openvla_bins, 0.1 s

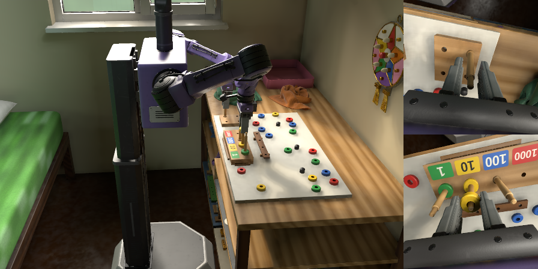R 172 -27 1686, -1 88 48, -8 -48 88, 32. L 114 -144 1972, -1 87 48, -9 -48 87, 28. Base. Camera 920, 0 -88 -48

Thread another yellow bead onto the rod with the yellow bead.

129 137 133 128 128 128 0 128 129 128 128 128 128 75 128 128 128
